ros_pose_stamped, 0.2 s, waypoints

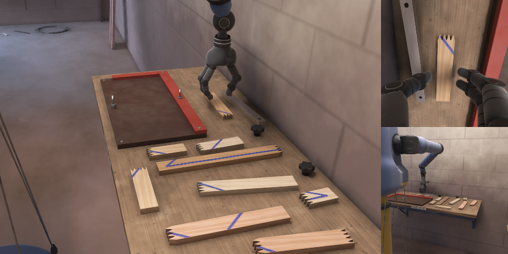R 896 -61 887, -1 0 -100, -99 15 1, 57, tips 0 -41 177, 15 39 178, -15 39 178. Base. Camera 203 -1236 1475, 39 79 -48, 90 -43 2
pose: {position: {x: 0.8962, y: -0.0612, z: 0.8874}, orientation: {x: 0.653, y: -0.758, z: -0.004, w: 0.004}}
gripper: {position: 0.0569}
thumb: {thumb_x: 0.0000, thumb_y: -0.0407, thumb_z: 0.1765}
index: {index_x: 0.0152, index_y: 0.0388, index_z: 0.1780}
middle: {middle_x: -0.0152, middle_y: 0.0388, middle_z: 0.1780}
base: {forward: 0.0000, left: 0.0000, turn_left: 0.000}

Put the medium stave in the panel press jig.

pose: {position: {x: 0.8977, y: -0.0610, z: 0.8715}, orientation: {x: 0.653, y: -0.758, z: -0.004, w: 0.004}}
gripper: {position: 0.0574}
thumb: {thumb_x: 0.0000, thumb_y: -0.0408, thumb_z: 0.1769}
index: {index_x: 0.0152, index_y: 0.0395, index_z: 0.1782}
middle: {middle_x: -0.0152, middle_y: 0.0395, middle_z: 0.1782}
base: {forward: 0.0000, left: 0.0002, turn_left: 0.000}
